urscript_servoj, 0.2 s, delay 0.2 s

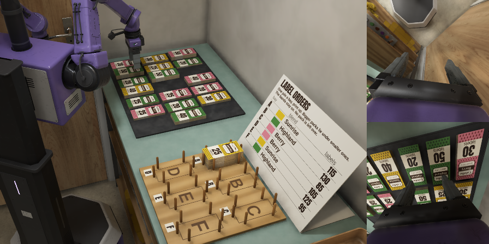R joints 159 -12 -2 113 30 -56 59, 460 -219 946, -1 -1 -100, 79 61 -2, 69. L joints 168 16 31 141 -19 -48 51, 310 130 935, 0 0 -100, 26 97 0, 94. Torso joints 692. Base. Camera -955 -916 1831, 75 25 -62, 32 -95 0
servoj([2.7700, -0.2160, -0.0313, 1.9650, 0.5292, -0.9773, 1.0351]) # right
rq_move(68) # right
servoj([2.9279, 0.2845, 0.5380, 2.4551, -0.3273, -0.8387, 0.8895]) # left
rq_move(0) # left
set_torso([0.692])
set_base([0.000, 0.000, 0.0000])

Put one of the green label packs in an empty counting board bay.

servoj([2.6586, -0.1901, 0.0828, 1.8823, 0.4202, -0.9020, 1.1803]) # right
servoj([2.9280, 0.2833, 0.5396, 2.4555, -0.3266, -0.8384, 0.8907]) # left
set_base([0.000, 0.000, 0.0003])
